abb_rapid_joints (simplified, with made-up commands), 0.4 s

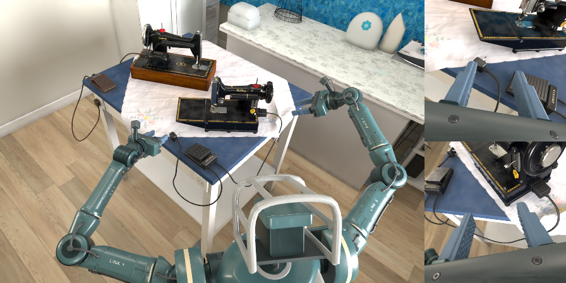R joints 121 54 -100 63 -42 72 -45, 594 -299 1122, 47 68 -57, 83 -56 1, 55. L joints 106 70 -87 103 -79 39 1, 575 258 1067, 76 -53 -39, -56 -83 3, 47. Torso joints 249. Base. Camera -238 245 1886, 67 -16 -73, -19 -98 5
T_ROB_R: MoveAbsJ [121.1,53.9,-99.5,63.3,-41.9,71.5,-45.1], v10, fine, tool0;
T_ROB_R: g_MoveTo 54.6;
T_ROB_L: MoveAbsJ [105.9,69.9,-86.8,102.6,-79.3,39.1,0.9], v10, fine, tool0;
T_ROB_L: g_MoveTo 47.0;
Set_torso [248.9];
Set_base [0.0,0.0,0.0];

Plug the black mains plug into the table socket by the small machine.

T_ROB_L: MoveAbsJ [84.4,59.6,-74.4,77.8,-43.5,43.2,-52.8], v300, fine, tool0;
T_ROB_L: g_MoveTo 65.0;
Set_base [0.2,-0.2,0.0];
